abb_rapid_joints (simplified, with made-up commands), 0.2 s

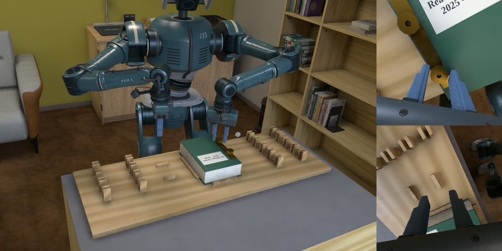R joints 72 48 -68 116 82 -103 163, 407 -194 990, 1 -1 -100, -99 15 -1, 31. L joints 92 23 -104 105 -92 77 -132, 406 48 923, 1 1 -100, -56 -83 -1, 31. Torso joints 421. Base. Camera 1456 -485 1609, -82 31 -48, 32 94 6
T_ROB_R: MoveAbsJ [71.8,48.4,-67.8,116.1,82.0,-102.9,163.3], v10, fine, tool0;
T_ROB_R: g_MoveTo 31.4;
T_ROB_L: MoveAbsJ [92.2,23.1,-104.5,104.9,-91.9,76.6,-132.5], v10, fine, tool0;
T_ROB_L: g_MoveTo 31.2;
Set_torso [421.2];
Set_base [0.0,0.0,0.0];

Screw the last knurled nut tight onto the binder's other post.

T_ROB_L: MoveAbsJ [91.6,23.1,-103.8,104.7,-92.1,77.2,-105.6], v20, fine, tool0;
Set_base [-0.1,0.0,0.0];
